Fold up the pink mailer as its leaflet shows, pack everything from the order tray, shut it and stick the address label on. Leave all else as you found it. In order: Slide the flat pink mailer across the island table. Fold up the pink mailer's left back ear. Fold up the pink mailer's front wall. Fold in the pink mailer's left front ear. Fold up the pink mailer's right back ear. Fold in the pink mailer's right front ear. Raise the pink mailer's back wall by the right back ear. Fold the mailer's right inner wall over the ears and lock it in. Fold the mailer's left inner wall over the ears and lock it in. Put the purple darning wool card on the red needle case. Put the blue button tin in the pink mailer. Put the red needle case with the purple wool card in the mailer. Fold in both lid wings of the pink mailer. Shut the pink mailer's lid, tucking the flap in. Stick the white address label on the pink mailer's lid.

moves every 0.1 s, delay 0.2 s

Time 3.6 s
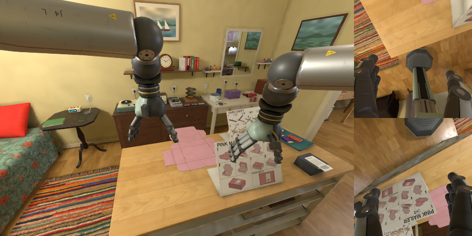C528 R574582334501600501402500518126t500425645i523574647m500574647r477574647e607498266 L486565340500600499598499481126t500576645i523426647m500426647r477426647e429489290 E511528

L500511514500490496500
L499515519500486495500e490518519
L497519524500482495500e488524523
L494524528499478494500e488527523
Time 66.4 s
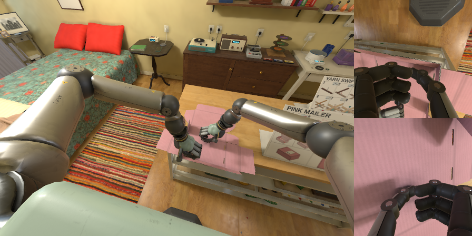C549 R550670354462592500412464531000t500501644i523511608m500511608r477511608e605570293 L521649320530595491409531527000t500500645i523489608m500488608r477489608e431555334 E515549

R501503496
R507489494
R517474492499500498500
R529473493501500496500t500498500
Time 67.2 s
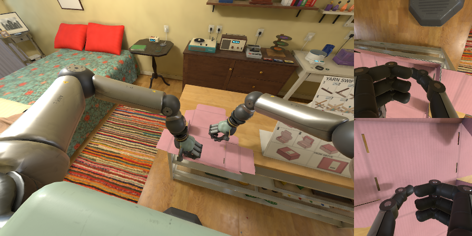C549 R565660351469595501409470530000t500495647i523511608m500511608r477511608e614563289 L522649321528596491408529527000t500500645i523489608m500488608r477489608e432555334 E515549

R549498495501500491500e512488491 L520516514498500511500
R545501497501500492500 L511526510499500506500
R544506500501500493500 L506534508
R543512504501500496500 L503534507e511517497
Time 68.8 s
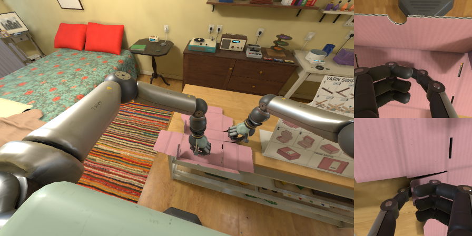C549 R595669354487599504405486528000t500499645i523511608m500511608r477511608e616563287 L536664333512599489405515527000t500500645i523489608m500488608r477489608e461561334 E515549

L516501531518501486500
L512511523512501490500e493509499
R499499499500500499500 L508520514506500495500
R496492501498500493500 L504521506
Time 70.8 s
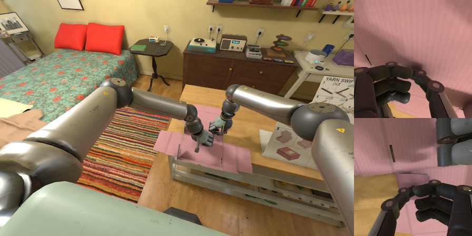C549 R570665363500600500404500528000t500501645i523511608m500511608r477511608e593561300 L545670350534593516410527534000t500495642i523489608m500488608r477489608e456566335 E515549

R499502500t500499500 Lt500517509
Lt500518509
Lt500519509
Lt500519509
Lt500520509
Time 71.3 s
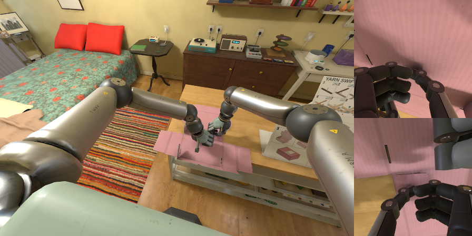C549 R569667363500600500404500528000t500500645i523511608m500511608r477511608e591563301 L545670350535592516410528534000t500497643i523489608m500488608r477489608e455566335 E515549

hold
Rt500500501 Lt500521509
R501502500
R502503501 Lt500522509
Lt500522510
Rt500499500 Lt500523510
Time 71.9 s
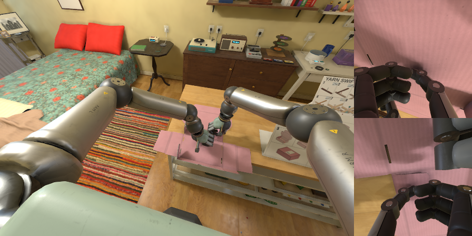C549 R569667363500600500404500528000t500500645i523511608m500511608r477511608e591563301 L545670350535592516410528534000t500497643i523489608m500488608r477489608e455566335 E515549

R500501500
Lt500524509
R498489500
R494467499 Lt500524509
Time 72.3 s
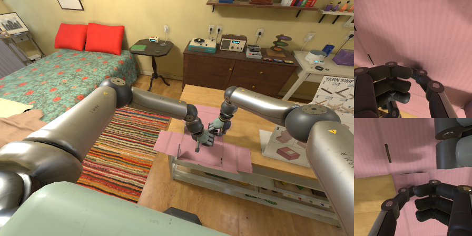C549 R569667364500600500404500528000t500500645i523511608m500511608r477511608e591563301 L546670350535592516410528534000t500498644i523489608m500488608r477489608e455566335 E515549

R496456495
R504459489e521467495
R517471480e530469489
R530483471
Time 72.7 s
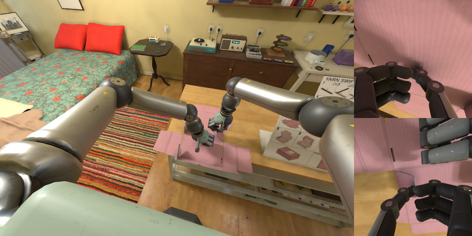C549 R568652361500600501404500528000t500500645i523511608m500511608r477511608e598553299 L546670350535592516410528534000t500498644i523489608m500488608r477489608e456566335 E515549

R533492464 Lt500524509
R528494460500499501500 Lt500525508
R518497457500499503500
R506501453501499506500e541501463
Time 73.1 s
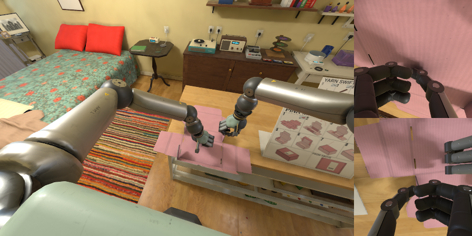C549 R579648348499600501404499528000t500500645i523511608m500511608r477511608e612549292 L545672350535592516410528534000t500499644i523489608m500488608r477489608e456567335 E515549

R497504451502499509500e538502460
R493504449502499510500
R491505448502499509500 Lt500524509
R491506447502499509500
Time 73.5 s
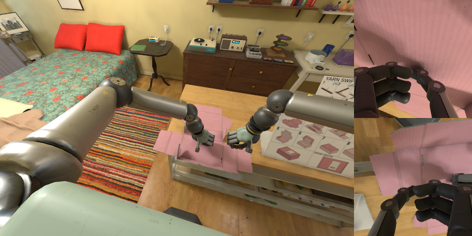C549 R580646325487599504405487527000t500500645i523511608m500511608r477511608e634547271 L546669350535592516410528534000t500500644i523489608m500488608r477489608e455566335 E515549

R491506449502498510500
R490506448502498510500 Lt500523509
R492514460502499508500
R495529482
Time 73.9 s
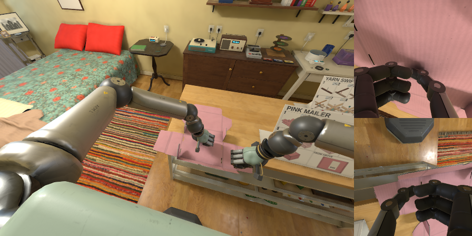C549 R577648304475597507407474524000t500500645i523511608m500511608r477511608e643551255 L546669350535592516410528534000t500500644i523489608m500488608r477489608e455566335 E515549

R496540498
R497542503 L495512500500500502500t500522508
R502526508
R511498519
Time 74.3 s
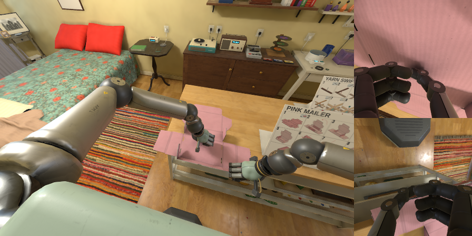C549 R574661297470595508408469523000t500500645i523511608m500511608r477511608e646558247 L546669350535592516410528534000t500500644i523489608m500488608r477489608e455566335 E515549

R513484527 Lt500522509
R507486530
R502492530e492492521
R501493531t500501500e491492522
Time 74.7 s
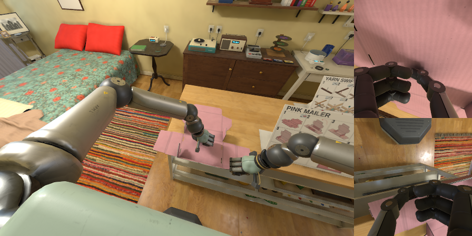C549 R578660306470595508408469523000t500500645i523511608m500511608r477511608e645559250 L546669350535592516410528534000t500500644i523489608m500488608r477489608e455566335 E515549

R495493530e489498523 Lt500521509
R484495529e486501526
R475496524t500502499e484500528
R469496512 Lt500522508
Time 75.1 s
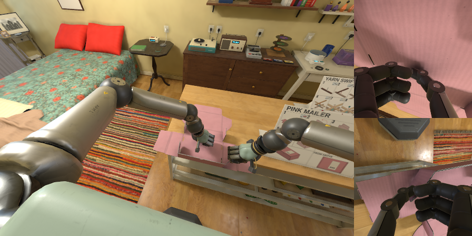C549 R576657321470595508408469523000t500499646i523511608m500511608r477511608e639557263 L545670351535592516410528534000t500499644i523489608m500488608r477489608e455566335 E515549

R466497500
R467499492
R471502488t500502499
R477506485
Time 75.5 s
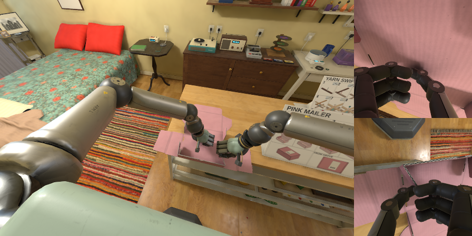C549 R564655322470595508408469523000t500499646i523511608m500511608r477511608e635557269 L546669350535592516410528534000t500499644i523489608m500488608r477489608e455566335 E515549

R484506488t500502499
R493503494
R497495494t500501499
R497482487
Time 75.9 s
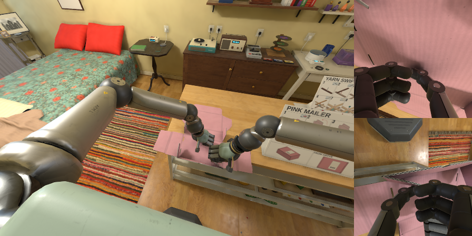C549 R555656317470595508408469523000t500501645i523511608m500511608r477511608e632560272 L546669350535592516410528534000t500499644i523489608m500488608r477489608e455566335 E515549

R503476483
R517481484e515486480
R531489486t500499501e518487473
R540493486
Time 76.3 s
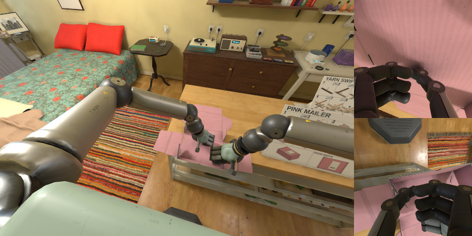C549 R556649312470595509408469523000t500502644i523511608m500511608r477511608e635557269 L546669350535592516410528534000t500499644i523489608m500488608r477489608e456566335 E515549

R542497487500500500500
R542501488502500500500
R541508489506500500500
R540515489510500500500
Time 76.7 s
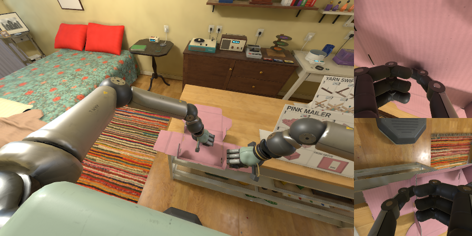C549 R573645306470595509408469523000t500501645i523511608m500511608r477511608e644553254 L546669350535592516410528534000t500499644i523489608m500488608r477489608e455566335 E515549

R539519489513499500500
R540521490515499500500
R531517493512500500500
R515509496506500500500
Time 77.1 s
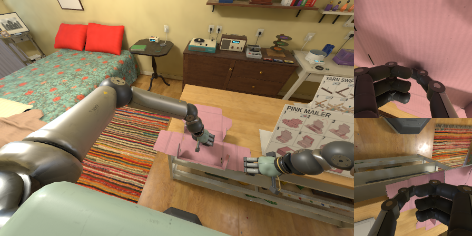C549 R593653301469591526408464516000t500500645i523511608m500511608r477511608e650555225 L546669350535592516410528534000t500499644i523489608m500488608r477489608e455566335 E515549

hold
R498501502
hold
R505509500502500500500 Lt500521509
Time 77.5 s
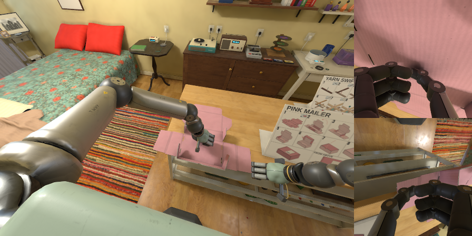C549 R597655300469590531408464514000t500500645i523511608m500511608r477511608e651556220 L546669350535592516410528534000t500499644i523489608m500488608r477489608e455566335 E515549

R516525500506499501500e500502492
R524536500509499501500e499505493
R527538500510499501500 Lt500521508
R520535501508500501500
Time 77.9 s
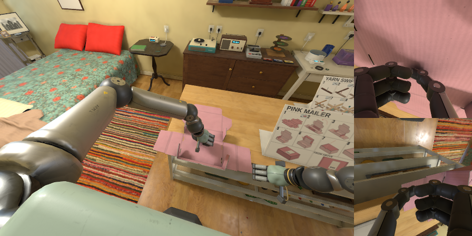C549 R601662301468588536408462511000t500500645i523511608m500511608r477511608e651557219 L546669350535592516410528534000t500499644i523489608m500488608r477489608e455566335 E515549

R507528504504500500500
R495518508
R489508512
R486503515
